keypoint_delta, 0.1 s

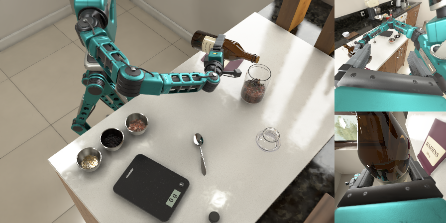R 225 952 997, 31 8 95, 15 98 -13, 79. L -31 695 1288, -12 28 -95, -95 24 19, 94. Camera 1109, 1 81 58, 100 -1 0

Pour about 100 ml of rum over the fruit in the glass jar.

R499499500503516497497481502 L499500500
